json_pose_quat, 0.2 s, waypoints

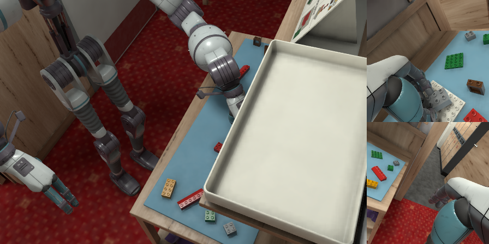R 428 -436 248, 1 1 -100, 100 1 1, 119, tips 21 -14 152, 30 130 154, 6 130 155. L 707 97 86, 3 -1 -100, -96 28 -3, 25, tips 22 -35 153, 33 -81 154, 8 -81 154. Base. Camera 1047 -470 1096, -44 40 -80, 78 62 -12
{"right": {"position": [0.428, -0.436, 0.248], "rotation": [0.000, 0.703, 0.711, 0.005], "gripper": 0.119, "thumb": [0.021, -0.014, 0.152], "index": [0.030, 0.130, 0.154], "middle": [0.006, 0.130, 0.155]}, "left": {"position": [0.707, 0.097, 0.086], "rotation": [0.008, -0.601, 0.799, -0.014], "gripper": 0.025, "thumb": [0.022, -0.035, 0.153], "index": [0.033, -0.081, 0.154], "middle": [0.008, -0.081, 0.154]}, "base": [0.000, 0.000, 0.000]}

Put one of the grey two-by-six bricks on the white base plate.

{"right": {"rotation": [0.000, 0.703, 0.711, 0.004], "thumb": [0.021, -0.013, 0.152]}, "left": {"position": [0.707, 0.130, 0.078], "rotation": [0.009, -0.664, 0.748, -0.011], "gripper": 0.010, "thumb": [0.025, -0.067, 0.142], "index": [0.031, -0.064, 0.149], "middle": [0.008, -0.066, 0.148]}}
